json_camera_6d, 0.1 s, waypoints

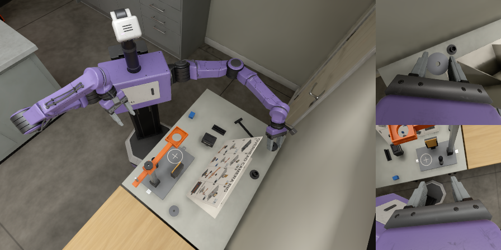R -272 -33 890, 31 68 66, -62 68 -40, 60. L 463 115 1089, 8 88 48, -93 24 -29, 50. Base. Camera 1166, 5 -47 -88
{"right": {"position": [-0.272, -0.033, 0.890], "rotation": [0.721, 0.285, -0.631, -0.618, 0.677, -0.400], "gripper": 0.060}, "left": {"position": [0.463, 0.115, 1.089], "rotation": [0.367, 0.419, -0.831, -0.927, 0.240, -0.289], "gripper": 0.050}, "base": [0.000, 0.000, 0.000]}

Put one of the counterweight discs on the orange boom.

{"right": {"position": [-0.273, -0.033, 0.891], "rotation": [0.721, 0.284, -0.632, -0.618, 0.677, -0.400], "gripper": 0.060}, "left": {"position": [0.451, 0.056, 1.024], "rotation": [0.357, 0.441, -0.824, -0.934, 0.155, -0.322], "gripper": 0.040}, "base": [0.000, 0.000, 0.000]}
